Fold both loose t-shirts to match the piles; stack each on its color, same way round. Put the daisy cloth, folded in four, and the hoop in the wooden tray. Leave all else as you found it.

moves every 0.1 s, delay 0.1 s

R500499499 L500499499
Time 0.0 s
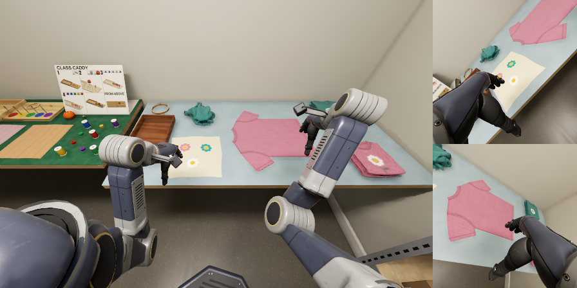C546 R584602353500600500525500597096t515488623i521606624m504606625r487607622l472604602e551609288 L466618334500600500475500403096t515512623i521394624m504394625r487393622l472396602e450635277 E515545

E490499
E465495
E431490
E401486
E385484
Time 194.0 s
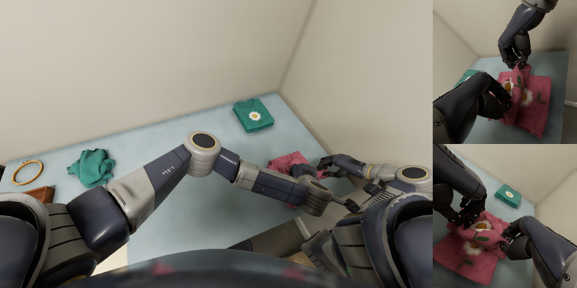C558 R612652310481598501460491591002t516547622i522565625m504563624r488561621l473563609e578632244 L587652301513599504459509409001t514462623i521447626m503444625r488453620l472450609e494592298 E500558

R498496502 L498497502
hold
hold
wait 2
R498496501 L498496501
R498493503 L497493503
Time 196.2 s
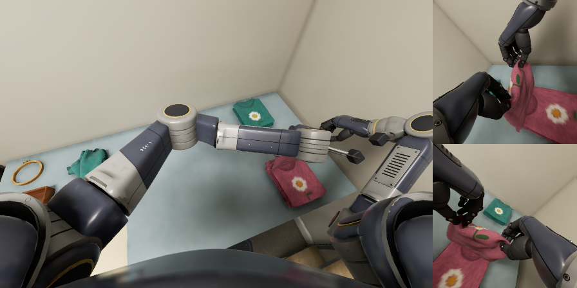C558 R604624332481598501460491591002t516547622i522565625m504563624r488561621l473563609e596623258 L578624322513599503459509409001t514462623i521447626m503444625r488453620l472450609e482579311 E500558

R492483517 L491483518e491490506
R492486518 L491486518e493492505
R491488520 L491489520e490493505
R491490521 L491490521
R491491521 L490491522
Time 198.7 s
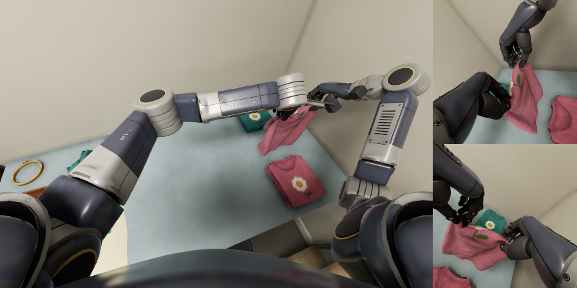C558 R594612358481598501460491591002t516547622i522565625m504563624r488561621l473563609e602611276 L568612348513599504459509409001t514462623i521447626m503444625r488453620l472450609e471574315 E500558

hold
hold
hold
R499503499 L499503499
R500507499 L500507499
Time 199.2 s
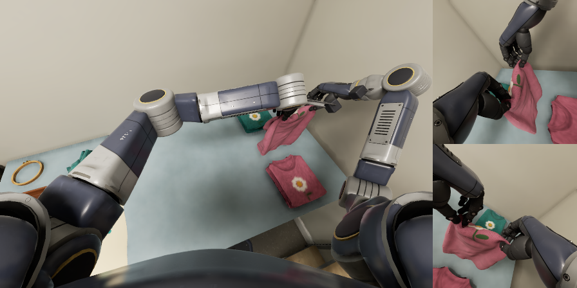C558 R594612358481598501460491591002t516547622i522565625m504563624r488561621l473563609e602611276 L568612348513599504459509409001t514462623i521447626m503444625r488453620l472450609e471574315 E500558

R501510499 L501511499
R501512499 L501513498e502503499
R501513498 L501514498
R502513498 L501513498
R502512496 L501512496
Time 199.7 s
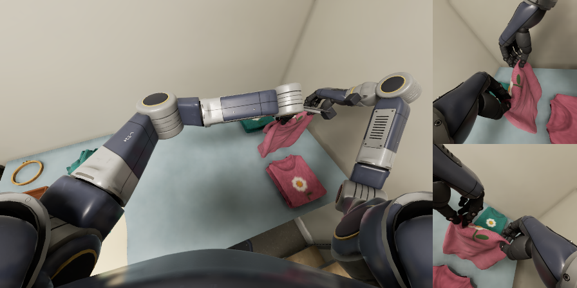C558 R595619358481598501460491591002t516547622i522565625m504563624r488561621l473563609e600614274 L569619348513599503459509409001t514462623i521447626m503444625r488453620l472450609e472576315 E500558

R501510493 L502510493
R503507488e500505489 L503507487500501500500
R506505482 L505505481
R508504476 L508505476501502500500
R509504472 L509505472500502500500
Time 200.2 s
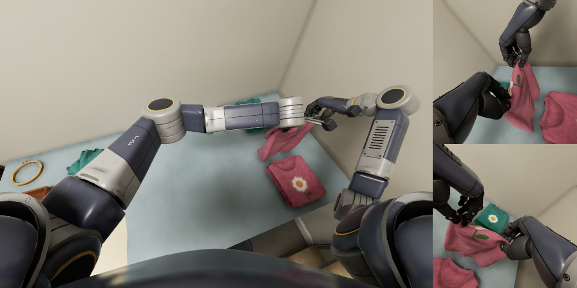C558 R598624352481598501460491591002t516547622i522565625m504563624r488561621l473563609e599617268 L571624342513599504458509410001t514462623i521447626m503444625r488453620l472450609e473579313 E500558

R509505473 L508505473500502500500e509500497
R508507475 L507506475500502500500
R507509477 L507508477500503500500
R506511479 L507511479500503500500
R506512480 L507513479500503500500
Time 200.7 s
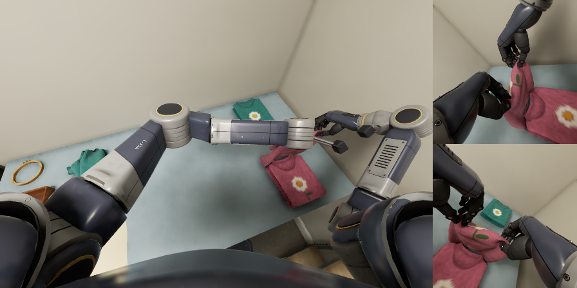C558 R603628339481598502460491591002t516547622i522565625m504563624r488561621l473563609e596622260 L576628329513599503454509412001t514462623i521447626m503444625r488453620l472450609e477581312 E500558

R506513479 L506514479500503500500
R507514479 L506514480500503500500
R506515480 L506515479500503500500
R506515481 L505515481500503500500e506505495
R506514481 L505515481500503500500
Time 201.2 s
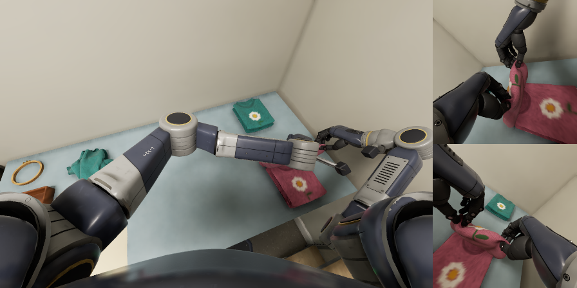C558 R607637328481598501460491591002t516547622i522565625m504563624r488561621l473563609e590627253 L580636318513599503449509414001t514462624i521447626m503444625r488453620l472450609e481585309 E500558

R506515481 L505515482500503500500
R505516482 L506516481500503500500
R505516482 L506516481500503499500
R506516482 L505516482500503499500
R506516482 L505517482500504500500
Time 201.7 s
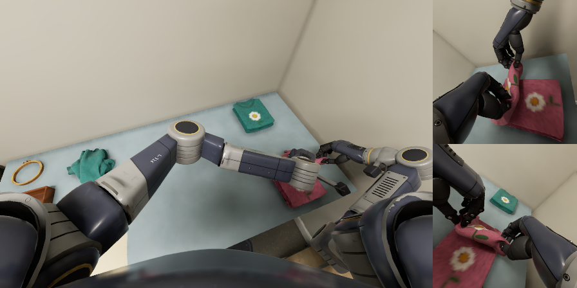C558 R610646319481598501460491591002t516547622i522565625m504563624r488561621l473563609e584630248 L584645309514599502444509418001t514462624i521447626m503444625r488453620l472450609e485589305 E500558

R505516482 L505517482500504500500e508504493
R505516482 L505516482500503500500
R506515483 L505515483500503500500
R505514484 L505514484500504500500
R504513485 L504513485500504500500
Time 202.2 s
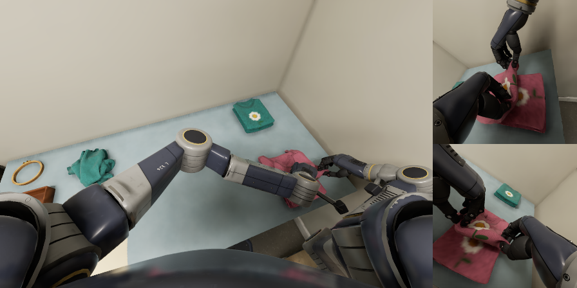C558 R614655310481598501460491591002t516547622i522565625m504563624r488561621l473563609e579632245 L588655300513599501439509421001t514462624i521447626m503444625r488453620l472450609e489593301 E500558

R504511487 L503512486500504500500
R504509488 L503510488500503500500
R503508489 L503508490500503500500
R502507491 L502506490
R502505492 L501505492500502499500
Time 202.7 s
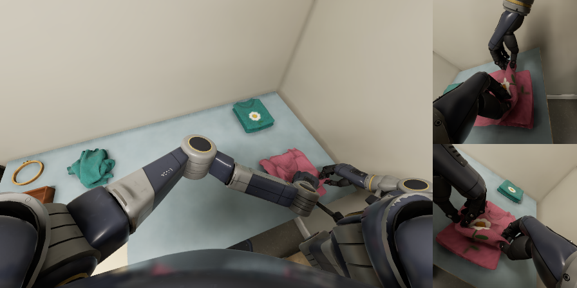C558 R616661303481598501460491591002t516547622i522565625m504563624r488561621l473563609e577632244 L590661294513599500434509425001t514462624i521447626m503444625r488453620l472450609e491596298 E500558

R501504494 L501504494
R500502496 L500502497500501500500
hold
L499499499
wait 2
R500500497 L499501497
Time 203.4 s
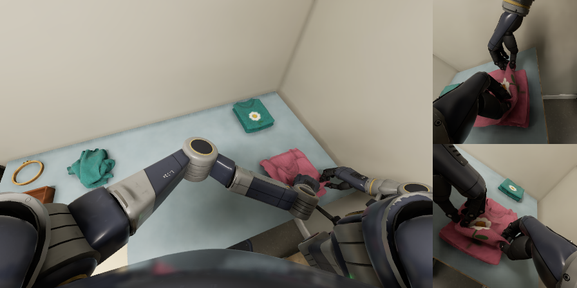C558 R617663301481598501460491591002t516547622i522565625m504563624r488561621l473563609e576632243 L591662292514599500433509426001t514462624i521447626m503444625r488453620l472450609e492597296 E500558

R500502495 L500502494500501500500
R501504493 L501504492500502500500
R502505491 L501506490500503500500e504499498
R503506490 L501507490500503500500
R502506491 L500506490500503500500
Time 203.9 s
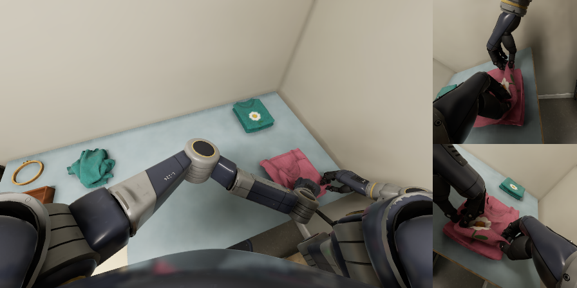C558 R618665298481598501460491591002t516547622i522565625m504563624r488561621l473563609e575633243 L591665288513599499431509429001t515462624i521447626m503444625r488453620l472450609e493597295 E500558

R502507491 L499507490
R502507491 L499507490
R501505493 L499506492
R500504495 L499504494
R500502497
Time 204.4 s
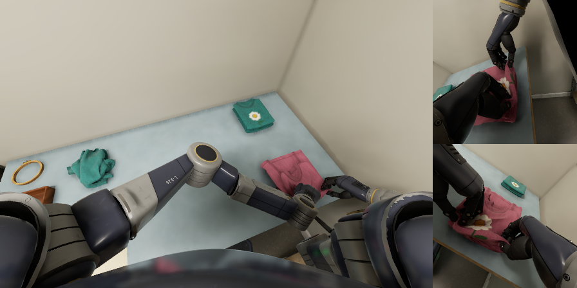C558 R619668295481598501460491591002t516547622i522565625m504563624r488561621l473563609e575633243 L592668284513599499429509430001t515461623i520446626m503444625r488453620l472450609e494598293 E500558

L499501498i499520491
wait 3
R499500500t503523488 L500499500t504470486
Rt501511494i499491497m500498499r499504500l500503500 Lt503482492i500511495m501501498r499493501l499494501
R498499501t499488501i499503500m500506501r500510500l500510500 L501499500t501505499i501492499m501489500r499483502l498484501
R498499502t499472502i499510500m500512501r500510500l500514500 L501500501t500521501i501482500m501486500r499473502l500477500
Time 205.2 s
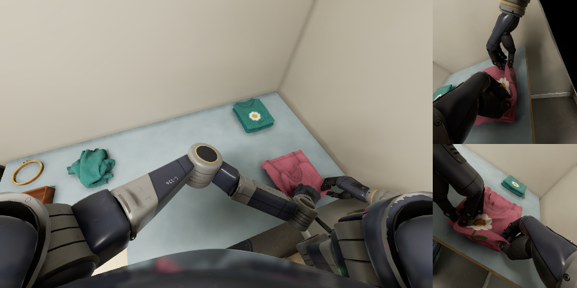C558 R620669295481598501460491591003t516547622i522565625m504564624r488562621l473564609e575633243 L592669284513599499429509430001t515461623i520445626m503444625r488452620l472449610e495599293 E500558

Rt499470502i500512500m500512501r500511500l500512500 L501499501t500524502i500479500m500482501r500479501
R498499501m500510500l500506500 L501499501t500518501i500484500m500488501l501490499
R498499502t500493500m500506500 L501498501t500506500i500494499r500495500l501493499
R498499502m500504500 L501499501m500499500r500497500
R498499501i500500501 L501499501t500499500
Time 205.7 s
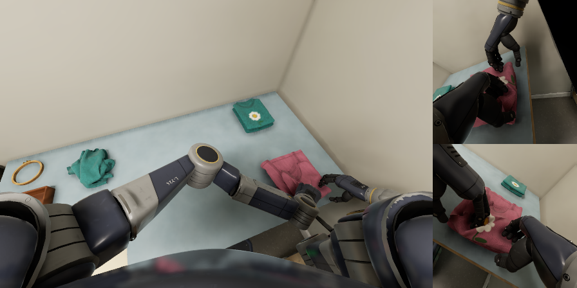C558 R619669296481598501459491591046t515516624i521576625m504578625r487576622l472579609e574633243 L593669285513599498429508430045t515484624i521423625m504424625r488425622l472424609e495598293 E500558

R498499501m500499501 L500499501
R498499501t500501500m500497500 L500499501
R498499501m500497500 L501499501
R498499502 L501499501
L501499501
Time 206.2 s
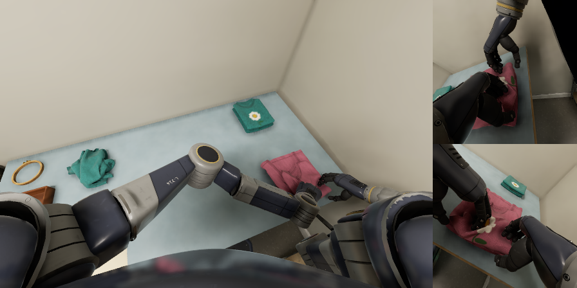C558 R619668297481598501459491591045t515517624i521576626m504577625r487577622l472579609e574633243 L594668286513599499429509430044t515483624i521424625m504424625r488423622l472421609e495598292 E500558

R499499500 L500499500
hold
Ri500501499
hold
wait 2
R499494500 L498496500
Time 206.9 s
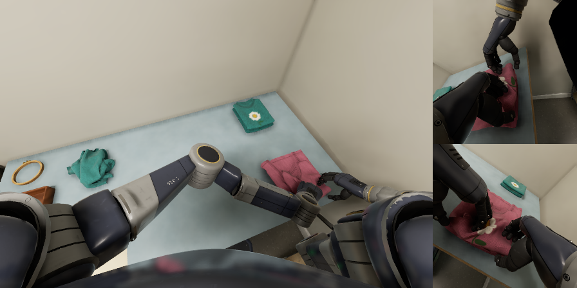C558 R618668297481598501460491591044t515517624i521576625m504576625r487577622l472579609e574633243 L594668286513599499429509430044t515483624i521424625m504424625r488423622l472421609e496598292 E500558

R498488501e504499497 L498492500
R498483502 L497488501
R498480503 L496485501
R497480506 L495483502e496493508
R497481508 L494483503e494491510
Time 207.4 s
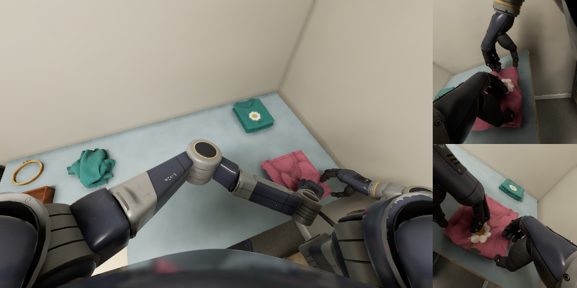C558 R618661299481598501459491591044t515517624i521577625m504576625r487577622l472579609e576632242 L593663287513599498429509430044t515483624i521424625m504424625r487423622l472421609e494597295 E500558

R496482511 L491485504500502500500
R496484514 L490487504500503500500
R496485518 L488487505500503500500
R495485520 L486487505500503500500
R495486523 L485488505500504500500
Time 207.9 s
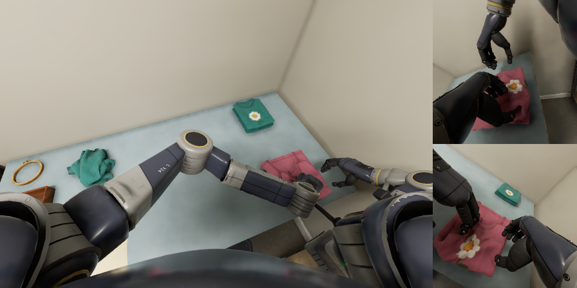C558 R616652307481598501459491591044t515517624i521577625m504576625r487577622l472579609e580631244 L588655290514599498426509433044t515483624i521424625m504424625r487423622l472421609e489594300 E500558

R495488526 L483490506500504500500
R495489528 L481491507500503500500e482495512
R494490531 L480491507500503500500e481494512
R493492534 L478492508500504500500e478496511
R493493536 L477494508500503500500e477497510
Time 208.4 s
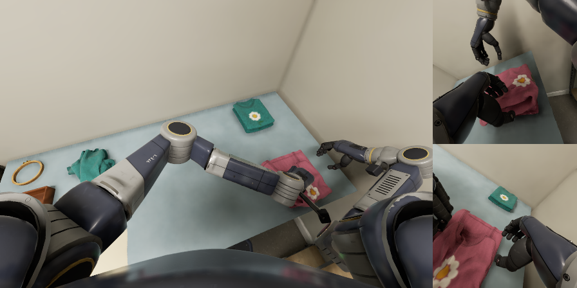C558 R614647323481598501459492591044t515517624i521577625m504576625r487577622l472579609e587629249 L579650293514599497422509438044t515483624i521424625m504424625r488423622l472421609e479592307 E500558

R494495533 L479496507500503500500
R495497529 L482497506
R496498522 L485498504500502501500
R497498516 L488499502
R498498508 L494499501500501500500
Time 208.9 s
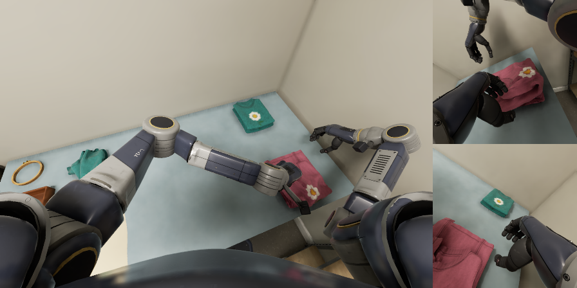C558 R611645339481598500459492591044t515517624i521577625m504576625r487577622l472579609e593625257 L569649297513599497419509442044t515483624i521424625m504424625r487423622l472421609e467591311 E500558

hold
L499500499
hold
hold
hold
hold
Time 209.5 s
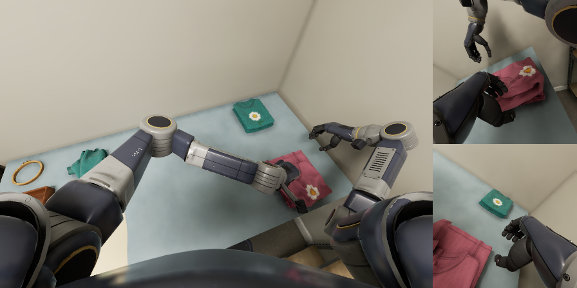C558 R611645340481598501460491591044t515517624i521577625m504576625r487577622l472579609e594624258 L568649298513599496419509442044t515483624i521424625m504424625r487423622l472421609e466591311 E500558

L499499500
hold
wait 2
R499501499500503500500 L498500500501502500500
R498502499500506499500 L496501501501504500500
R497503498499509498500 L495502503502506500500
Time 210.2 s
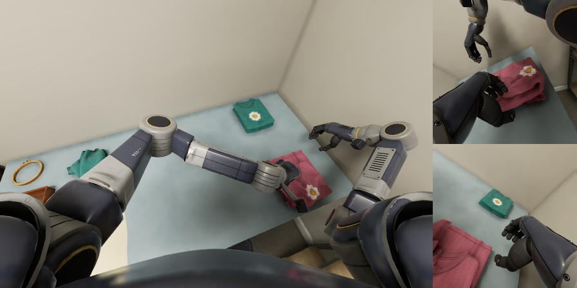C558 R611645340481598501461491592044t515517624i521577625m504576625r487577622l472579609e593624258 L568649298513599497418509443044t515483624i521424625m504424625r488423622l472421609e465591311 E500558

R497504498499511497500 L493503504502508501500
R497505498498512497500 L493504505502509501500
R497506499498513497500 L493503505502509501500
R496506499499513497500 L492503505502510501500e493488506
R496506498499513497500 L492503505502510501500e494487506
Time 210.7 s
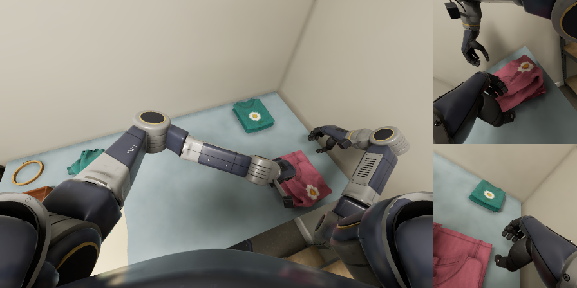C558 R611648340486599502481495598044t515517624i521577625m504576625r487577622l472579609e587628255 L565651301511599498411509456044t515483624i521424625m504424625r488423622l472421609e461588313 E500558

R496506498498514497500 L493503506503510501500e495488505
R496506499498514496500 L493503505503510501500e496487505
R497506499499513496500 L493504505502510501500
R497505498499511497500 L493504504501509501500
R497504498499509498500 L494502503501507500500
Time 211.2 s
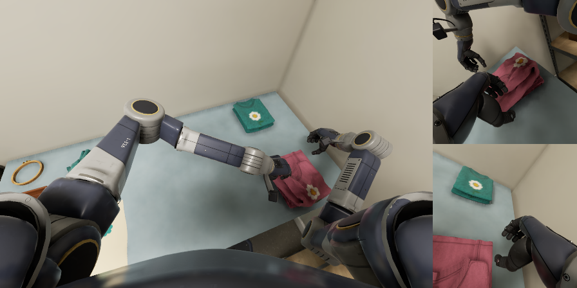C558 R609652340493600502506498600044t515517624i521577625m504576625r487577622l472579609e578632252 L562653304509600501404509474044t515483624i521424625m504424625r488423622l472421609e459581316 E500558

R498502499499507498500 L496501502501504500500
R499501499 L498500500501502500500
R499500499 L499499499
hold
hold
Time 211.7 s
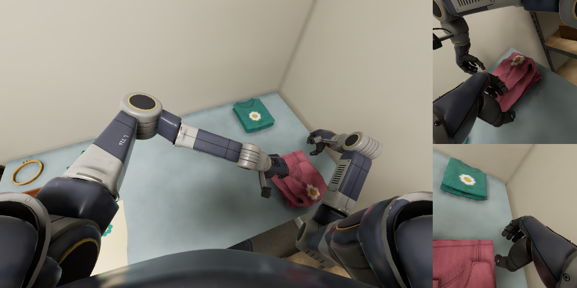C558 R609653340495600501516500599044t515517624i521577625m504576625r487577622l472579609e575632251 L560653305509600502402509482044t515483624i521424625m504424625r487423622l472421609e458578317 E500558

hold
hold
L499500498
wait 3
R498499497500499500500t500501500r500497500l500497500 L502499499
R498499496500498500500t500509499i500497500m500498499 L507499499500499501500
R498499495499497500500t500503500i500498500m500497500 L511500500500498501500
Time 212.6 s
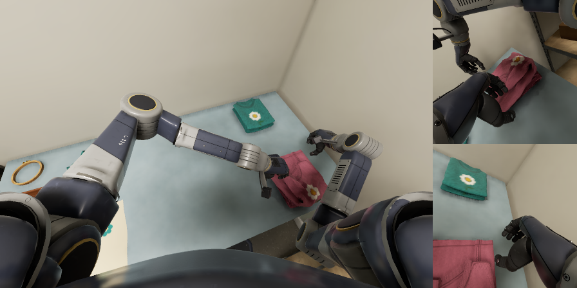C558 R609653339495600501515500599044t515517624i521577625m504576625r487576622l472578609e575632250 L561653305509600502402509481044t515483624i521424625m504424625r487423622l472421609e458579317 E500558

R497500493499495500500t500506499i500497500m500498500 L514500500500498501500
R497500492499494500500t501516496i500491499m500495499 L517500501500498501500e521498497
R496500492498494500500t500501500i500500501m499500500 L519499501500497501500e522495497
R496500491498493500500t500493502i500502501m500501501 L520499501500497501500
R496500491498492500500 L520500501500497501500
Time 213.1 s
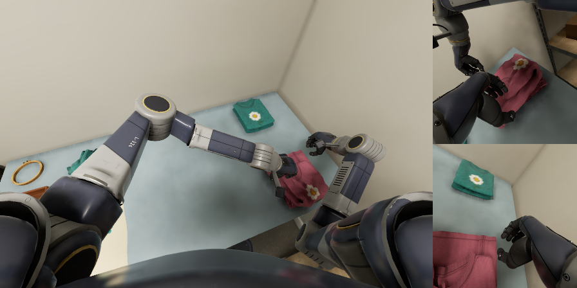C558 R608654336495600498507502600025t516531622i521570625m504572624r487574622l472576609e575633250 L569654306506600501403506477044t515483624i521424625m504424625r488423622l472421609e468578315 E500558

R496501492498492500500e505499497 L519501501500497501500
R497502493498493499500 L517501500500496501500
R497503493498493500500 L515501500500496501500
R497503493498492500500 L513501500500497501500
R497503494498492500500 L510501500499497501500
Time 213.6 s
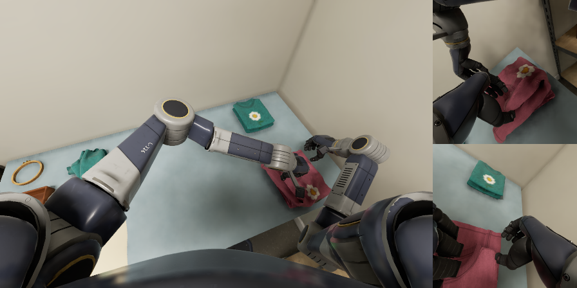C558 R606655332496600494492506600038t515521624i521573625m504574626r487574622l472576609e576632249 L579655307503600501404504471044t515483624i521424625m504424625r487423622l472421609e479579312 E500558

R497503495499493500500 L508502500499497502500
R498504496499493500500 L505502500500496502500
R498504497498492500500 L503502499500497501500
R498505498498493500500 L501505499500498500500
R498507499499495500500 L499509499500499500500
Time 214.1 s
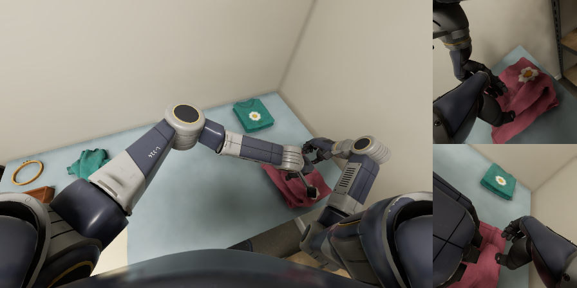C558 R605657330497599490478509597038t515521624i521573625m504574626r487574622l472576609e578632249 L584656308500600500406500465044t515483624i521424625m504424625r487423622l472421609e485579309 E500558

R499511499499497500500 L498512499e504504497
R499514499 L499513499
R499516499 L499513499
R499515499 L499512499
R499512500 L499509499
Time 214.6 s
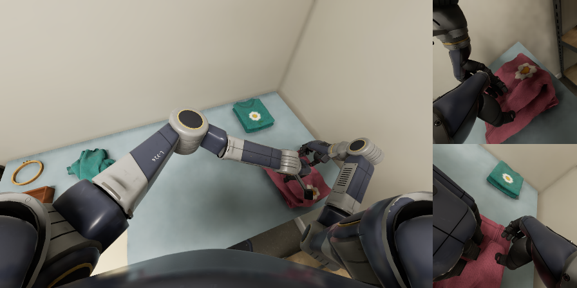C558 R605664330497599488473510596038t515521624i521573625m504574626r487574622l472576609e577632249 L584662307500600500406500465044t515483624i521424625m504424625r487423622l472421609e486582307 E500558

R499508499 L499506499
R499504499 L499503499
hold
hold
hold
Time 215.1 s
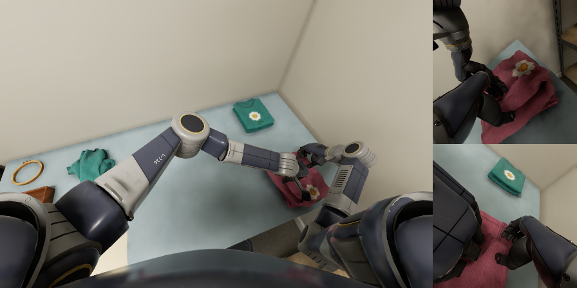C558 R605668330498599489473510596038t515521624i521573625m504574626r487574622l472576609e576632249 L584666307500600500406500465044t515483624i521424625m504424625r487423622l472421609e487584306 E500558

R499499498505500500500
R499499496509500501500
R500499496510500501500
R500499496510500501500
hold
